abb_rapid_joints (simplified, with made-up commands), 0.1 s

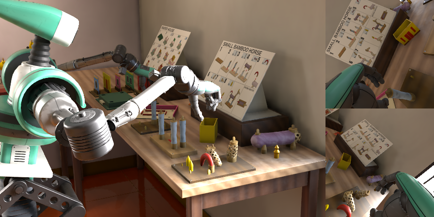R joints 61 87 -34 121 -90 46 -172, 533 -268 212, 30 16 -94, 83 44 34, 40, tips 15 19 124, 23 74 125, 6 75 125, -10 40 66, -21 39 59. L joints 66 73 -43 115 61 -63 8, 578 307 136, 24 22 -95, -88 45 -11, 32, tips 15 -23 125, 24 -70 125, 6 -70 125, -10 -40 66, -21 -39 60. Torso joints 164. Base. Camera -107 -1527 635, 35 89 -28, 93 -38 -3
T_ROB_R: MoveAbsJ [61.2,87.5,-33.6,121.4,-90.3,46.4,-172.4], v10, fine, tool0;
T_ROB_R: g_MoveTo 40.1;
T_ROB_R: Set_thumb [15.2,19.1,124.0];
T_ROB_R: Set_index [23.3,73.8,125.1];
T_ROB_R: Set_middle [6.0,74.6,124.8];
T_ROB_R: Set_ring [-9.9,39.9,66.1];
T_ROB_R: Set_little [-20.9,39.1,59.2];
T_ROB_L: MoveAbsJ [65.9,72.6,-43.4,114.9,60.9,-63.3,7.9], v10, fine, tool0;
T_ROB_L: g_MoveTo 32.1;
T_ROB_L: Set_thumb [14.9,-23.1,124.5];
T_ROB_L: Set_index [24.2,-70.3,125.5];
T_ROB_L: Set_middle [6.5,-70.2,124.9];
T_ROB_L: Set_ring [-9.8,-40.3,66.2];
T_ROB_L: Set_little [-21.4,-39.4,59.9];
Set_torso [164.3];
Set_base [0.0,0.0,0.0];

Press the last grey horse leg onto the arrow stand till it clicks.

T_ROB_R: g_MoveTo 40.3;
T_ROB_R: Set_thumb [15.3,18.9,124.0];
T_ROB_R: Set_index [23.3,73.9,125.1];
T_ROB_R: Set_middle [6.0,74.7,124.9];
T_ROB_R: Set_ring [-10.4,40.2,65.6];
T_ROB_R: Set_little [-21.4,39.0,58.9];
T_ROB_L: MoveAbsJ [66.0,72.4,-43.5,115.0,60.3,-63.6,8.3], v10, fine, tool0;
T_ROB_L: g_MoveTo 32.6;
T_ROB_L: Set_thumb [15.0,-22.4,124.5];
T_ROB_L: Set_index [24.1,-69.8,125.4];
T_ROB_L: Set_middle [6.5,-70.2,124.8];
T_ROB_L: Set_ring [-9.8,-40.4,66.3];
T_ROB_L: Set_little [-21.2,-39.4,59.9];
Set_base [0.2,0.2,0.0];
